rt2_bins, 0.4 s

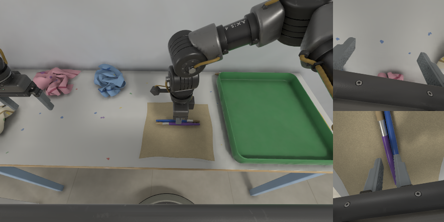R 451 -45 52, 0 0 -100, 100 -2 0, 20. L 445 451 137, 0 0 -100, 0 100 0, 110. Base. Head 0 55. Camera 122 0 568, 57 0 -82, 0 -100 0

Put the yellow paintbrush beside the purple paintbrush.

0 148 83 155 128 128 128 209 128 128 128 128 128 128 0 128 128 128 128 128
